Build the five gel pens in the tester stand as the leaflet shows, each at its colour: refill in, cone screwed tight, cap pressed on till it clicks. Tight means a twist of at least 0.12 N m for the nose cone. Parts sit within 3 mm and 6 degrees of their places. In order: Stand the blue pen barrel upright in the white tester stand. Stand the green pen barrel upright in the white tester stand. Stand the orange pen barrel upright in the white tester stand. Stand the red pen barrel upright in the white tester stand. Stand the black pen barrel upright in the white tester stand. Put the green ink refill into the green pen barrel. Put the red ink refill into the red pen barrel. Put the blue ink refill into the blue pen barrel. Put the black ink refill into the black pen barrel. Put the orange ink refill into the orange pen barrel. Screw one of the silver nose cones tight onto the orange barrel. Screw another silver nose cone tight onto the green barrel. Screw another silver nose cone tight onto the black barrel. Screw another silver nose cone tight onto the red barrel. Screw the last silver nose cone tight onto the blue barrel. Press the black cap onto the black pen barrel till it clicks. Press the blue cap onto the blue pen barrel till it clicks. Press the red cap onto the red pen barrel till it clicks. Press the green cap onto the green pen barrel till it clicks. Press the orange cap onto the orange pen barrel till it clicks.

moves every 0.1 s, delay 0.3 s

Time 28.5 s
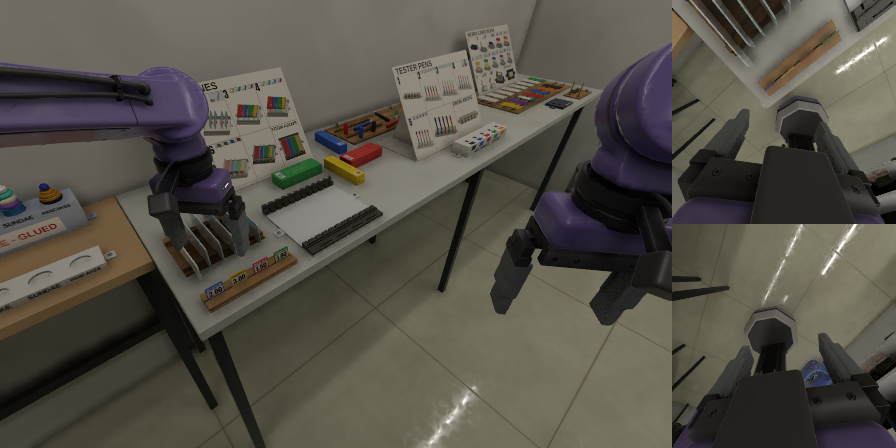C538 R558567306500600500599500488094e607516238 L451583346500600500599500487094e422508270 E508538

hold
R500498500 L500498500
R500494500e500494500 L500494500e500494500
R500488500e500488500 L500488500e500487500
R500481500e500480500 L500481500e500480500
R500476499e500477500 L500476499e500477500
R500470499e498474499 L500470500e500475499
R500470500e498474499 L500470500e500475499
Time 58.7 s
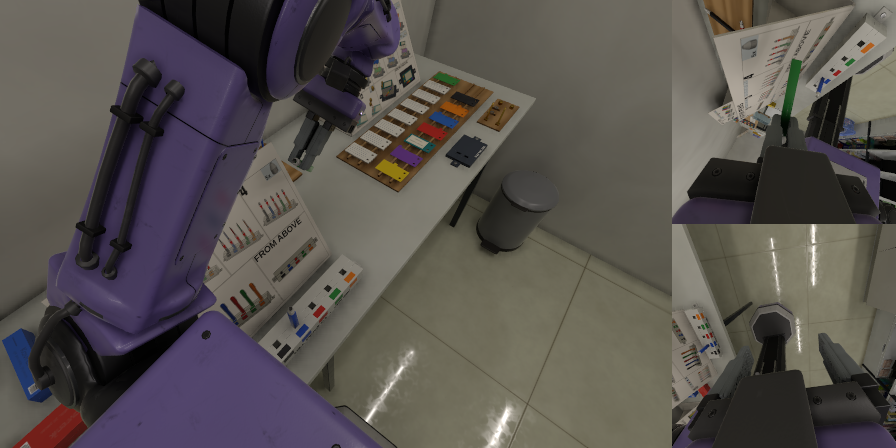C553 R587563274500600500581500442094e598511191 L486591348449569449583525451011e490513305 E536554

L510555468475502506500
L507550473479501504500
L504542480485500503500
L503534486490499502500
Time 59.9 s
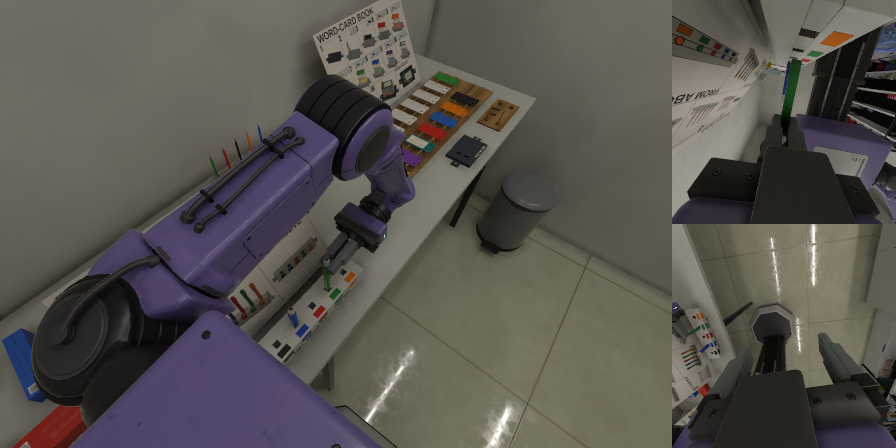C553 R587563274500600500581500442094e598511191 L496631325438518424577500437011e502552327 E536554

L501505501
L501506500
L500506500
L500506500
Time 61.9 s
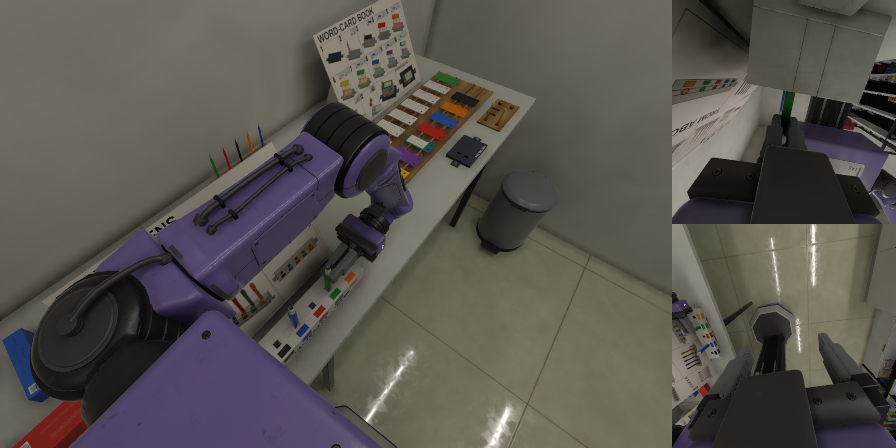C553 R587563274500600500581500442094e598511191 L496640325437517424577500436011e503562328 E536554

hold
L501500501500500499517
hold
hold
hold
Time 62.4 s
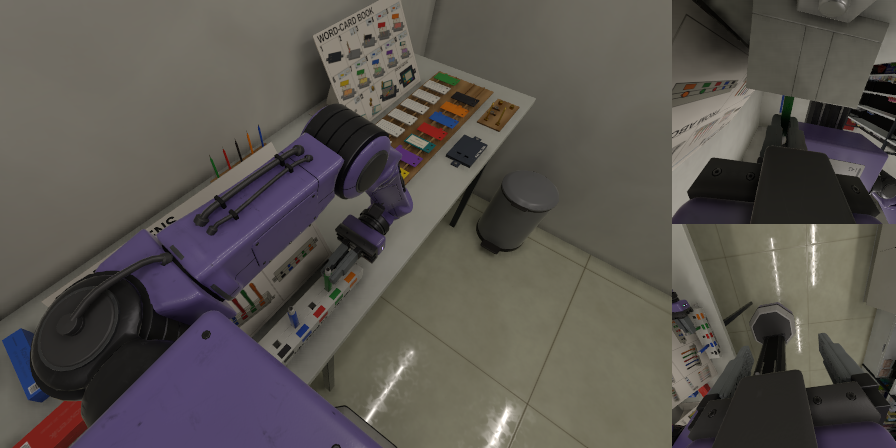C553 R587563274500600500581500442094e598511191 L496641325437517424577500436011e503562328 E536554

L499497499
L499486499
L500473502500500498500
L505470516496501490500
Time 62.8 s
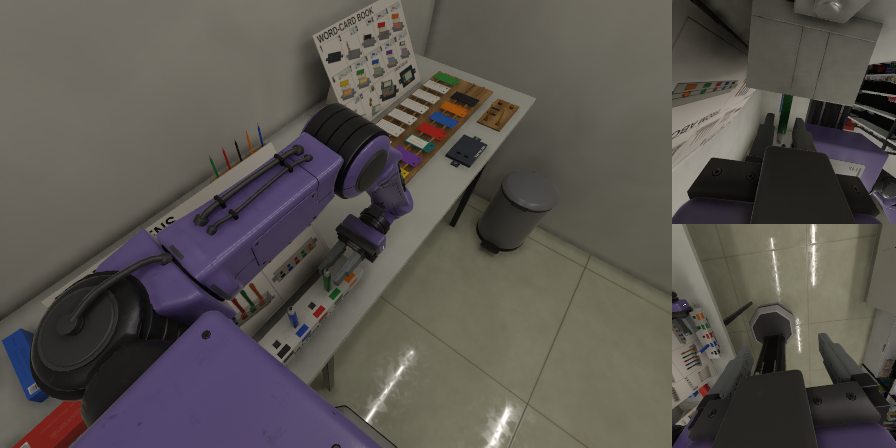C553 R587563274500600500581500442094e598511191 L496641325437518424577500436028e503562328 E536554

L508474532492504480500
L508482544489506471500
L505488549488508467500
L500492549488510465500
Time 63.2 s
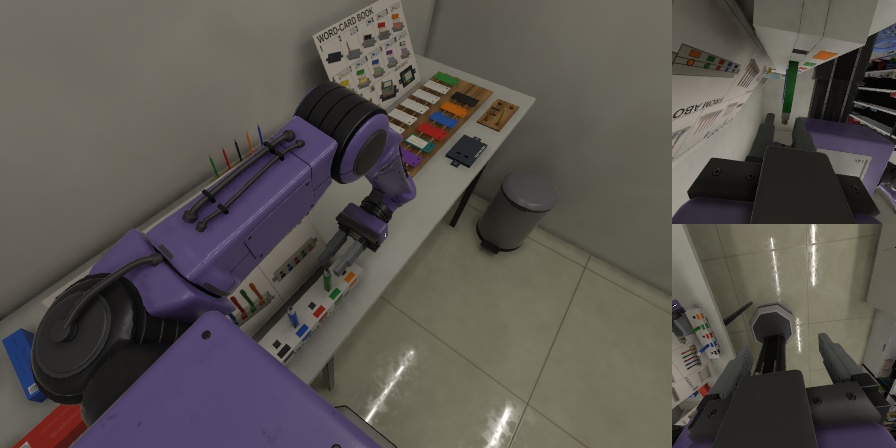C553 R587563274500600500581500442094e598511191 L497632328438521425576492435028e501555328 E536554

L497495547488512465500
L493497544489513466500
L490499543489514466500
L486500542490516466500
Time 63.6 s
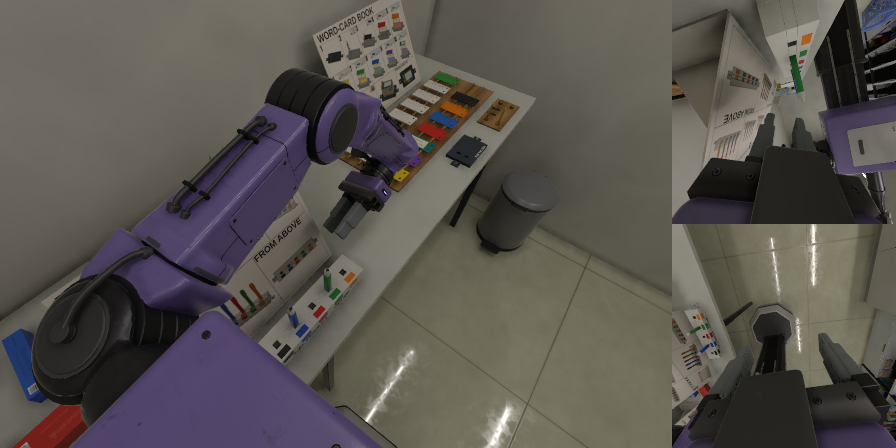C553 R587563274500600500581500442094e598511190 L499628345442535427557454432028e493554333 E536554

L484502540491517466500
L482503538491518467500
L481504536492520468500
L479506535493521469500
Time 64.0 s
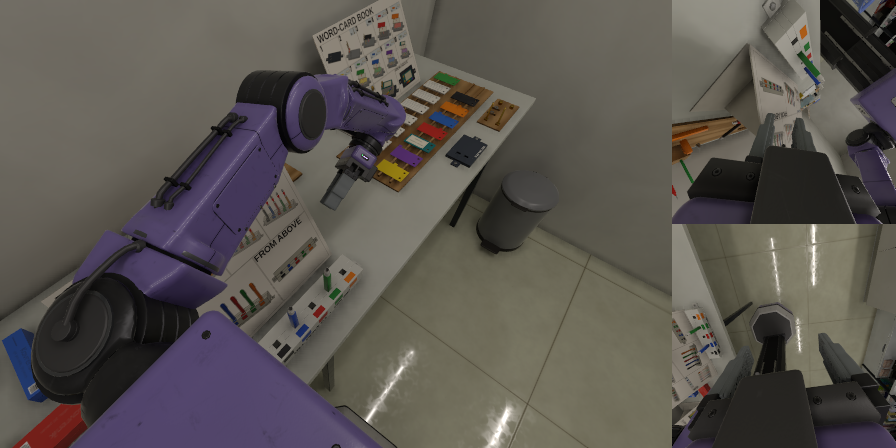C553 R587563274500600500581500442094e598511191 L495627361448550431518428433028e484556339 E536554

L478507534493522469500
L475508532494523469500
L474509531495524470500
L472510529496526471500
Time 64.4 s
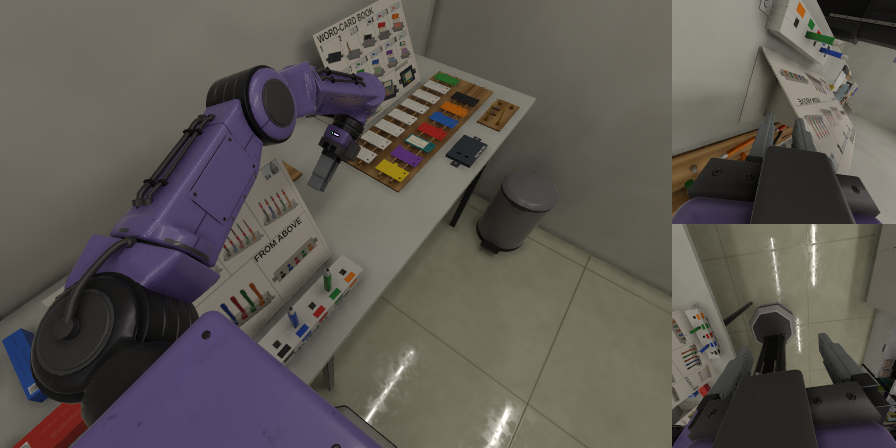C553 R587563274500600500581500442094e598511191 L488629375455564438472423442028e473558344 E536554

L471512527497527472500
L469513525498528472500
L467514524498528473500
L465515522499529474500e458508498
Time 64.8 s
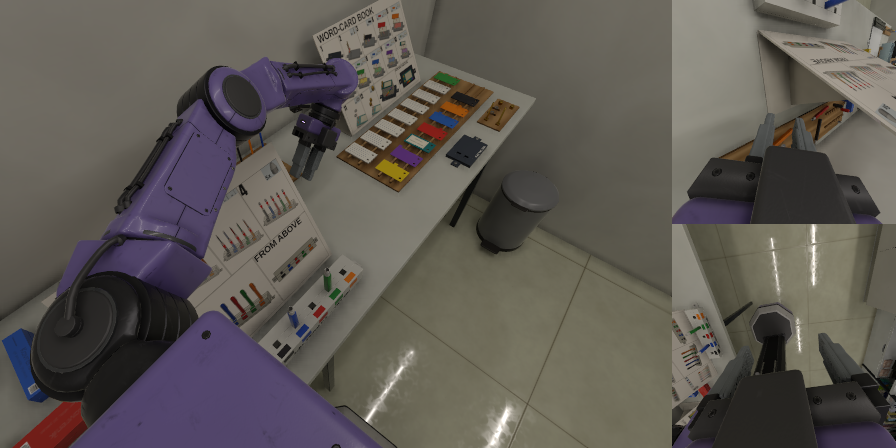C553 R587563274500600500581500442094e598511191 L478632386463575445430439463028e462561346 E536554

L463517519500530475500
L461519515501530477500
L460520512502529478500
L462520508502527481500
